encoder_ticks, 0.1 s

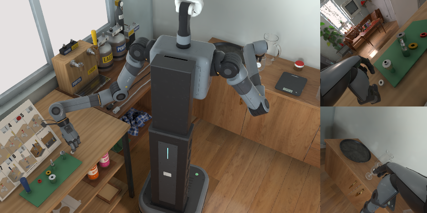R joints -1 37 -1 127 28 -83 22, 512 -324 212, 0 0 -100, 100 0 0, 96, tips 17 -13 122, 29 106 123, 6 107 125, -18 107 121. L joints -9 20 128 70 -40 -105 110, -303 494 42, 0 -1 -100, 45 89 -1, 17, tips 17 -23 108, 26 -69 109, 6 -44 75, -13 -40 67. Torso joints 724. Base. Camera -1214 -326 1395, 69 24 -68, 32 -95 -1
2039,2468,2034,3491,2365,1102,2297,96,17,-13,122,29,106,123,6,107,125,-18,107,121,1951,2272,3501,2839,1594,848,3305,17,17,-23,108,26,-69,109,6,-44,75,-13,-40,67,724,0,0,2048

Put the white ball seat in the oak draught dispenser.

2039,2468,2034,3491,2364,1102,2297,96,17,-13,122,29,106,124,6,107,125,-18,107,121,1947,2273,3501,2811,1600,869,3321,17,17,-23,108,26,-70,109,6,-44,75,-13,-40,67,724,0,0,2048
